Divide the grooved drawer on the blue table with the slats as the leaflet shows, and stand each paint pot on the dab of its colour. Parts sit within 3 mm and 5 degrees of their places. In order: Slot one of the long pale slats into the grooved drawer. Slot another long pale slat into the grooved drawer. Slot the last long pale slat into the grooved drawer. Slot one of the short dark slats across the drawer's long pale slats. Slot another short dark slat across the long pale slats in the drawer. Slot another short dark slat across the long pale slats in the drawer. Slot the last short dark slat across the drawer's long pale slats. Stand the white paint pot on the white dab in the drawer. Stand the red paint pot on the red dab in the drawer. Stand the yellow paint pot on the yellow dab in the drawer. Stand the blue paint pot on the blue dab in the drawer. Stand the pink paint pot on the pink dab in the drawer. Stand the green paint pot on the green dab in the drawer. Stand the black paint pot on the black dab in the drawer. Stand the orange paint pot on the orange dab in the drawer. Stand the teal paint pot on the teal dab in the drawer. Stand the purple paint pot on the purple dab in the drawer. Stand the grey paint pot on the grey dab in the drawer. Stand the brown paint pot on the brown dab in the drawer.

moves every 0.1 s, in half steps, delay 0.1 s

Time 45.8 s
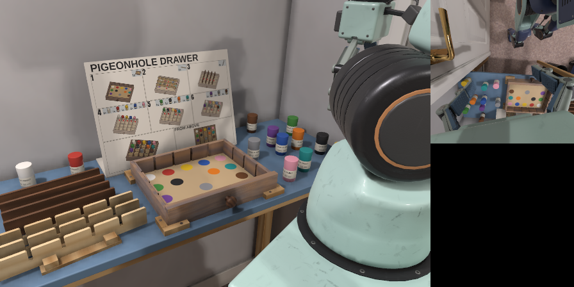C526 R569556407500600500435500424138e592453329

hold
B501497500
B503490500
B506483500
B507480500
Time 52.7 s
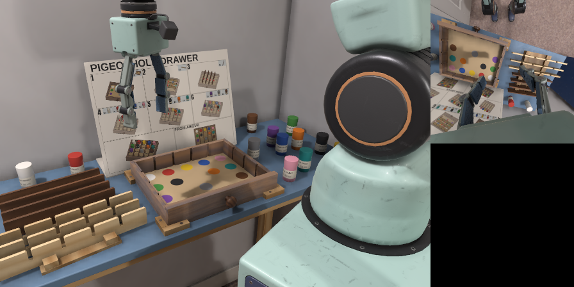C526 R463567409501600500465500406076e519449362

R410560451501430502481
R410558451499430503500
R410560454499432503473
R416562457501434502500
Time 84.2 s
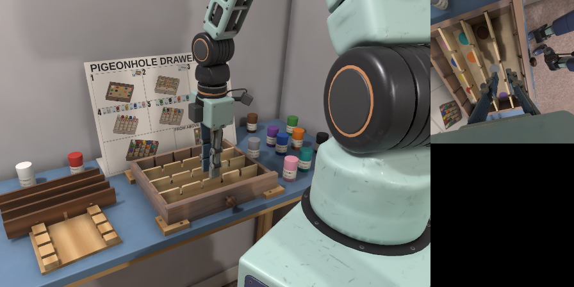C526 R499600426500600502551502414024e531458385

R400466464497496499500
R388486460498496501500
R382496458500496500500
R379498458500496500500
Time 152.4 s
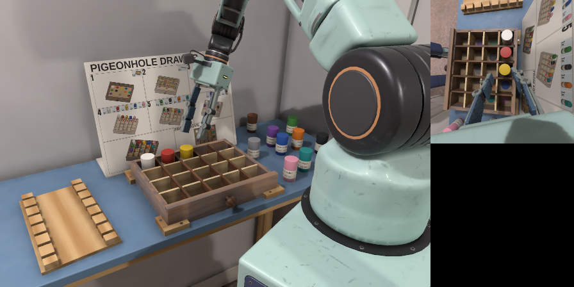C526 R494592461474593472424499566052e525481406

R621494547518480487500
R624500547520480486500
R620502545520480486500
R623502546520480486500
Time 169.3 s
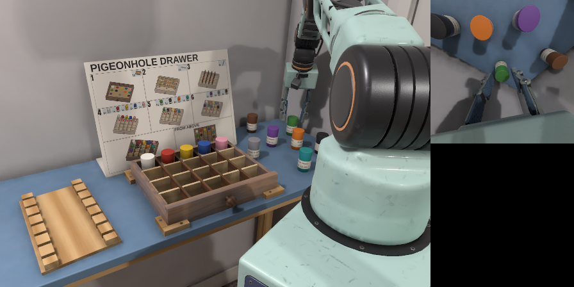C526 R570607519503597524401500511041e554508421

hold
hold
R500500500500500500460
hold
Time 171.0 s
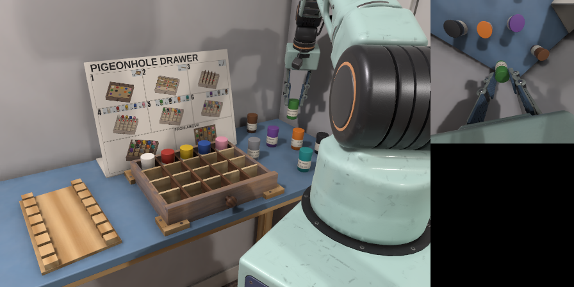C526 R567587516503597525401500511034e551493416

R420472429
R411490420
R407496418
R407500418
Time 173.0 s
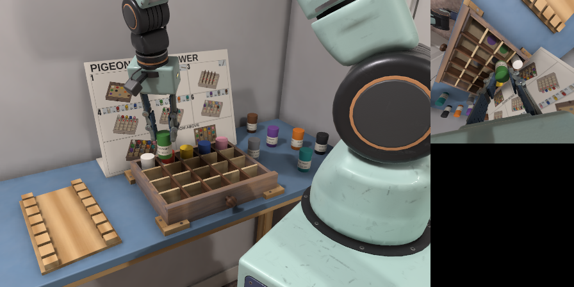C526 R469587431503597525401501511034e500458360

R487538489
R499530498
R500514500
R500504500
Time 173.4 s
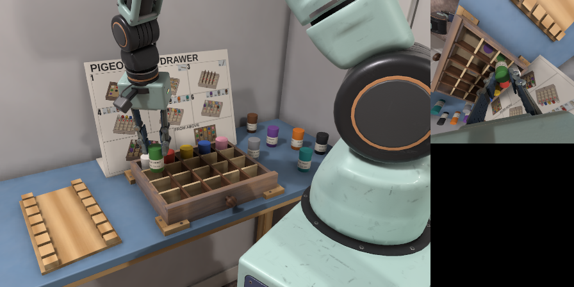C526 R467593429503597524401500511034e497461361

hold
R500500500
hold
R500502500
R500510500
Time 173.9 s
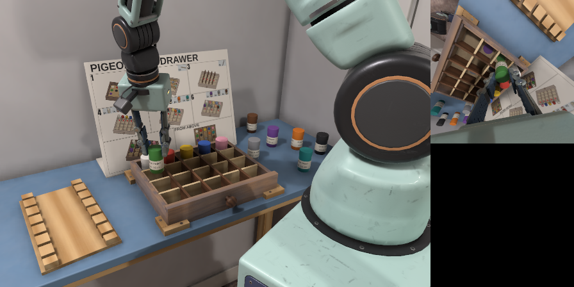C526 R467593429503597524401500511034e496461361

R500520500
R499536498
R497548499
R498546501
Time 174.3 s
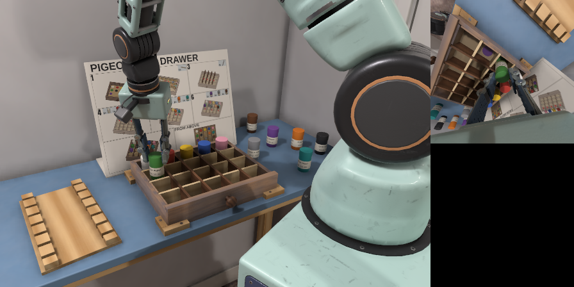C526 R467601429503597524401500511034e493465364

R497534499
R499520498
R500510500500500500512
R500504500
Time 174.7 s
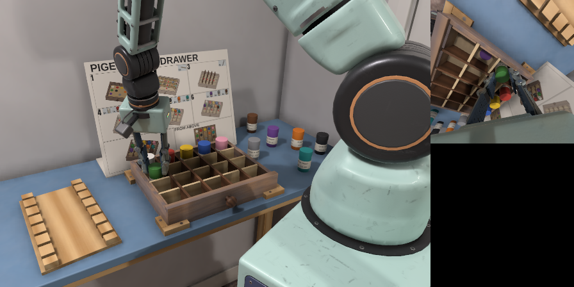C526 R466606429503597524401500511035e490468366

R500504500
hold
hold
hold
R500488500
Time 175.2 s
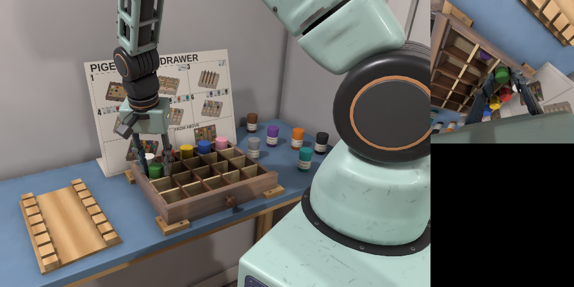C526 R466606429503597524401500511046e490469366

R500472500
R505452501
R516440507498498501506
R544446523496494500500
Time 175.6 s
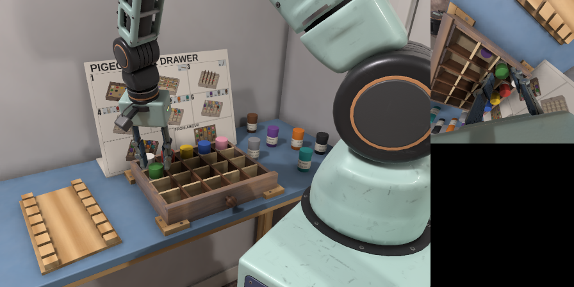C526 R467599430503597524401500511046e496463363

R575462537492490498500
R598480547490488499500
R607490550490488499500
R610496551490486499500
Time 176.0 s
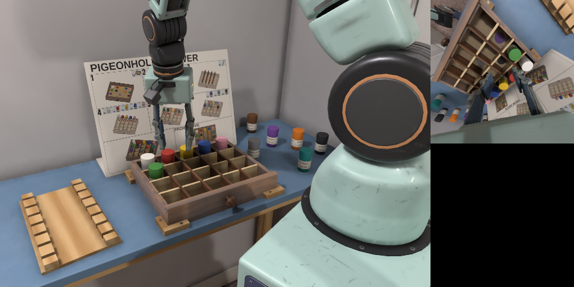C526 R485591438502598519400501504052e510458372

R611500553490486499500
R609500554490486499500
R609500554491486496500
R610500551492486498500
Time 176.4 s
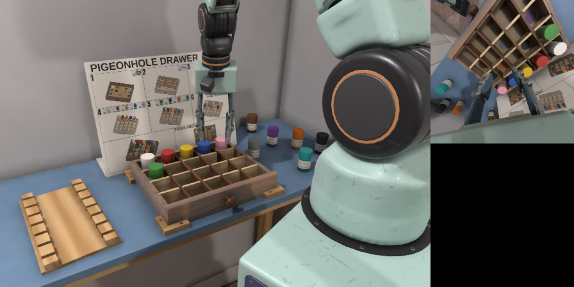C526 R509591449501599511400502492052e524459383

R610500551490488499500
R611502553490488499500
R609502554492486498500
R608500552492486498500
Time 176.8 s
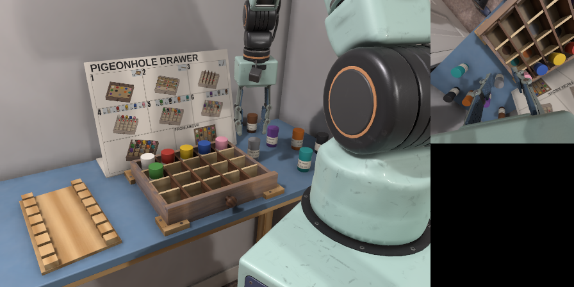C526 R533591461501600504402502482052e537464394

R610500551492486498500
R610500551492486498500
R611500553492486498500
R609502554492488498500
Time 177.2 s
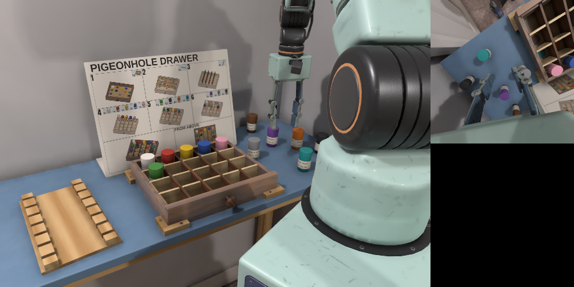C526 R558591472502600497404501471052e549473404

R608506552492488498500
R600512547492488498500
R585520540495490499500
R556530527496492498500
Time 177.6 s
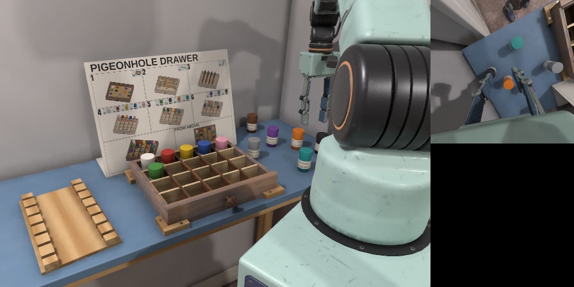C526 R581593483504599490407499463052e560489413

R529536513
R508526505
R501514502
hold
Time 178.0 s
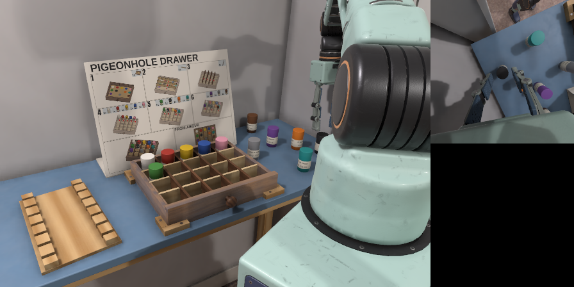C526 R586599485505599488408500460052e562495415

hold
hold
R500500500
R500502500
R500514500
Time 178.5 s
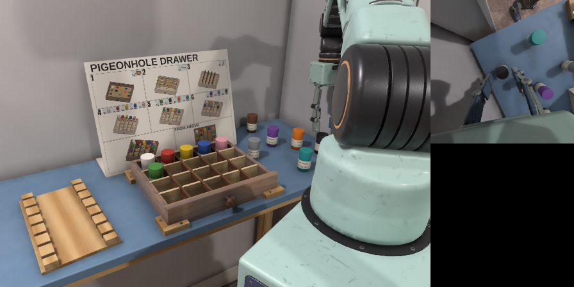C526 R586599485505599489408500460052e562495415

R500528500
R501534502
R499530503500500500489
R499520503
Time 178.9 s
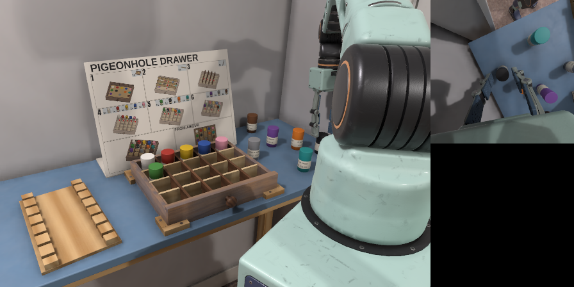C526 R586605486505599488408500460052e563499417

R501510502
hold
hold
R500500500500500500460
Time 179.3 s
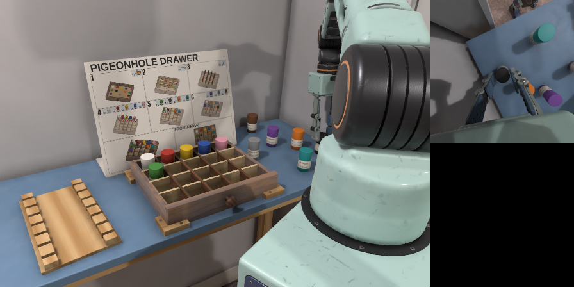C526 R587607486505599488408500460041e563500417

hold
hold
hold
hold
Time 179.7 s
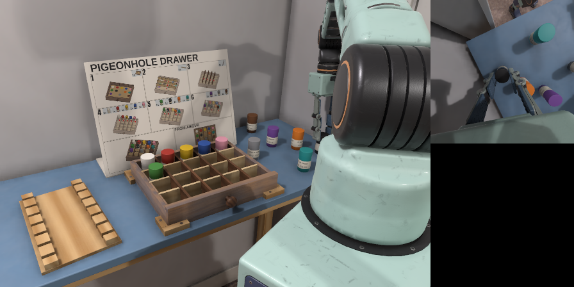C526 R586607486505599488408500460034e563500417

hold
hold
hold
R499486498
R499468498
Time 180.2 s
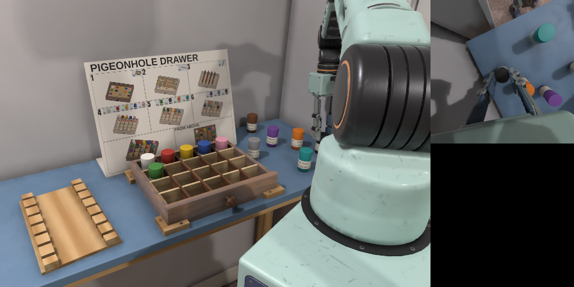C526 R586606486505599488408500460034e563499417

R498436501
R496416500
R475412489500504500500
R451426476500510500500
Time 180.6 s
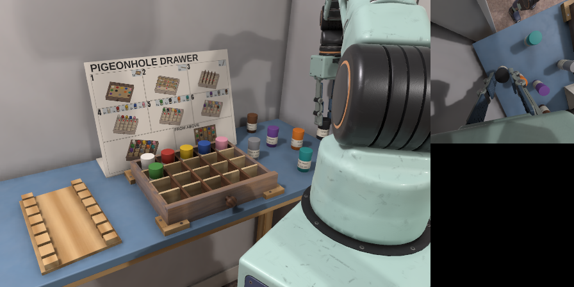C526 R584590485505599489408500462034e561489413

R417452463500514500500
R392478452497518499500
R382494447497520499500
R384498446498520501500
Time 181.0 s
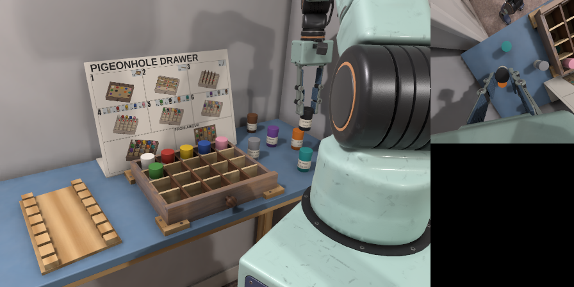C526 R563584475504599489404501474034e549475405

R383500444498520501500
R381500445498520501500
R380500448498522501500
R383498448498522501500
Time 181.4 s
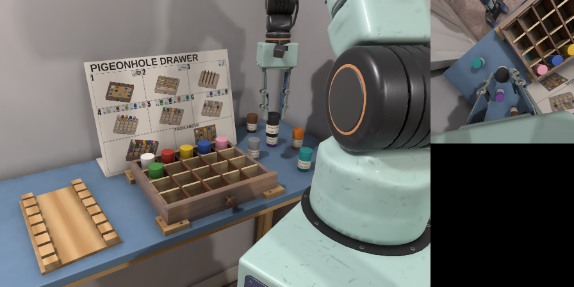C526 R536584464502599488401500489034e537467398

R384498446498520501500
R382500447500520500500
R382500447500520500500
R382500447498520501500
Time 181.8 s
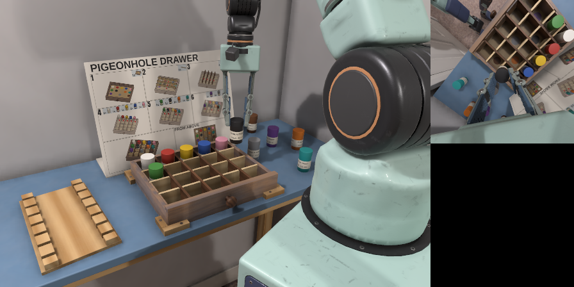C526 R511584452500599489400501505034e525463390

R383500444498520501500
R385502447498520501500
R395510453500518500500
R415520462500516500500
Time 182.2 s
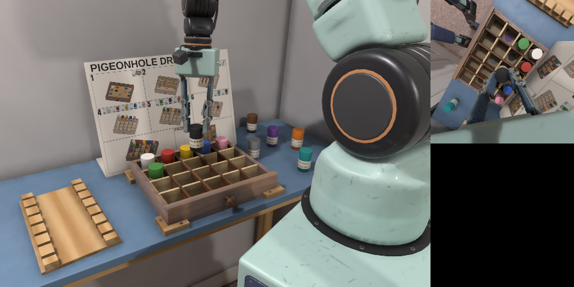C526 R486585441498599488402501520034e515463384

R448532475
R480538491499504503500
R495530499
R500518500
